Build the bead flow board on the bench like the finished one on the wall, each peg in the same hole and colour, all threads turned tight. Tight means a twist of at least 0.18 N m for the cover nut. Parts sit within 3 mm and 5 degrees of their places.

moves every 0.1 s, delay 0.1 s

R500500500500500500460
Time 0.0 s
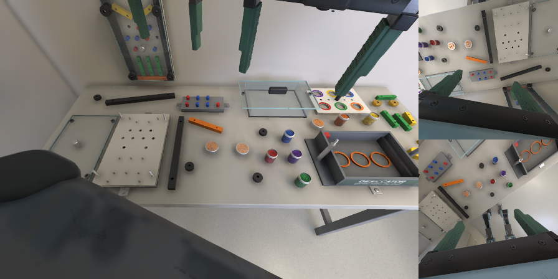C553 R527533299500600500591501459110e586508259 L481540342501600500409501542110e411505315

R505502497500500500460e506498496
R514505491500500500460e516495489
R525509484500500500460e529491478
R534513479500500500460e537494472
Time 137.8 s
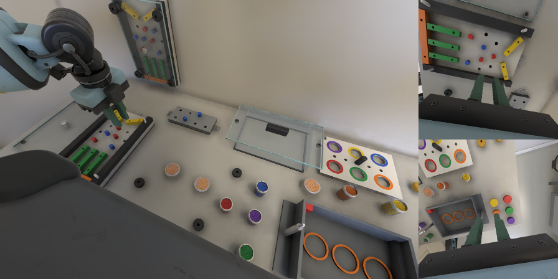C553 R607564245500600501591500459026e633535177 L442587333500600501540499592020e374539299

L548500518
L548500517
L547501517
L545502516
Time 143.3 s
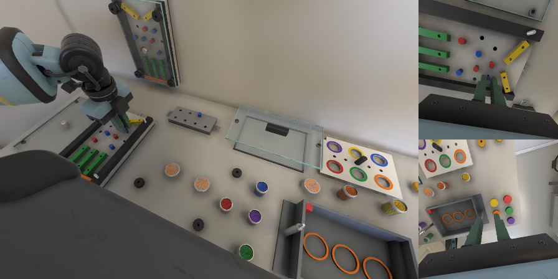C553 R607564245500600501591501459026e633535177 L438599334500600501540499592011e371542296

L500505500
L500504500
L500504500
L500503500
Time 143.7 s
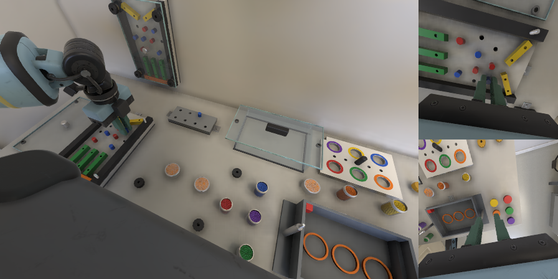C553 R607564245500600501591501459026e633535177 L438601334500600501540499592011e371543296

L500502500
hold
hold
L500500500
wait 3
L500500500500500500510
L500500500500500500509
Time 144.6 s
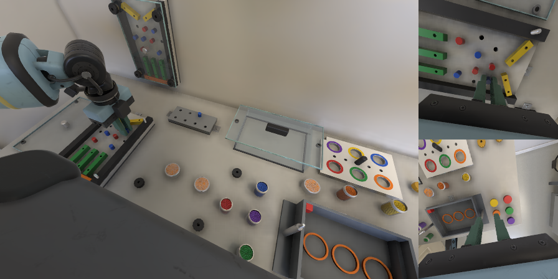C553 R607564245500600501591501459026e633535177 L438601334500600501540499592011e371543296

hold
hold
L500497500
L500488500
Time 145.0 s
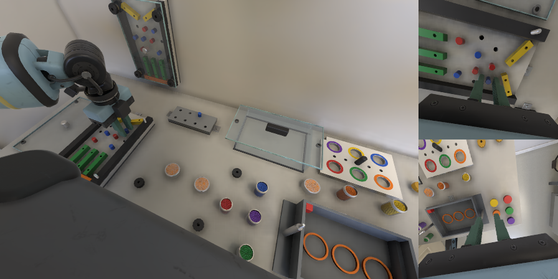C553 R607564245500600501591501459026e633535177 L437601334500600501540499592020e371543296

L503478501
L511469504
L523469508
L537478512
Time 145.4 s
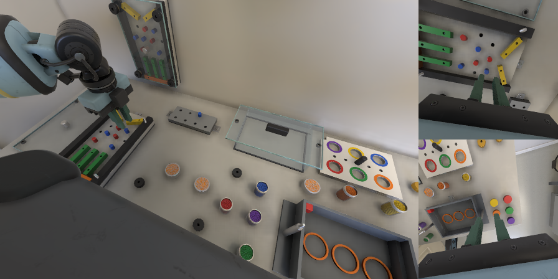C553 R607564245500600501591501459026e633535177 L441591335500600501540499592020e372542297

L547489515
L551496517e542500535
L552500517e545499532
L551500516
